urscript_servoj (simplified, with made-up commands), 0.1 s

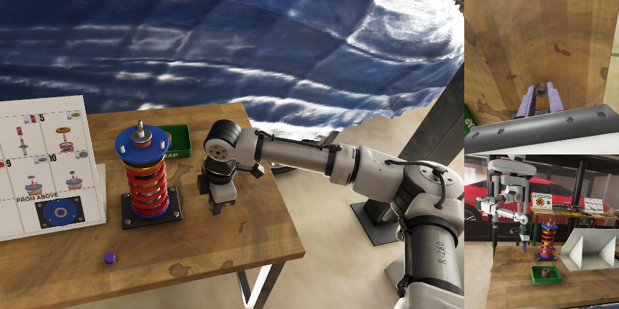R joints 56 84 -98 105 82 -83 -35, 728 -19 778, 1 1 -100, -100 8 -1, 23. Torso joints 607. Camera 320 185 1446, 60 -34 -73, -40 -91 10
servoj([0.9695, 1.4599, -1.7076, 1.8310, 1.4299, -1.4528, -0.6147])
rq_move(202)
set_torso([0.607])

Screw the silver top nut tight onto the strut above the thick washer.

servoj([0.9669, 1.5309, -1.6388, 1.8497, 1.5185, -1.5016, -0.7975])
rq_move(225)
